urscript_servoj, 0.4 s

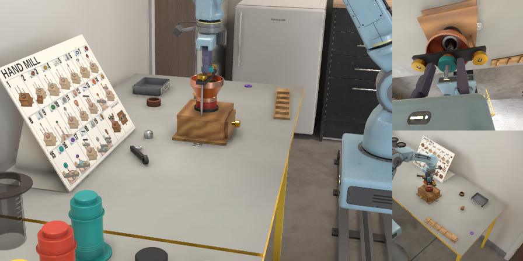R joints 2 25 -1 97 -18 67 155, 562 -21 954, 0 0 -100, 7 -100 0, 45. Torso joints 427. Base. Camera 230 1432 1312, 23 -91 -35, -97 -25 2
servoj([0.0290, 0.4435, -0.0165, 1.6973, -0.3137, 1.1736, 2.7030])
rq_move(97)
set_torso([0.427])
set_base([0.000, 0.000, 0.0000])

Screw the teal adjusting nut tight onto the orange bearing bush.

servoj([0.1467, 0.4837, 0.1756, 1.6336, -0.4367, 1.2165, 1.9429])
set_base([0.000, 0.000, 0.0003])
